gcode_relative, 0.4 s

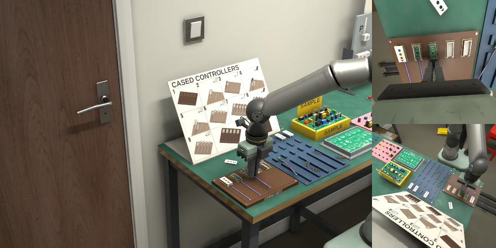R 389 248 35, 5 0 -100, 1 -100 0, 6. Camera -548 1130 857, 74 -50 -45, -56 -83 -2

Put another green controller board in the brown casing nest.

G91 G1 X0.5 Y0.1 Z-2.4 A0.0 B0.0 C0.0 S0.1
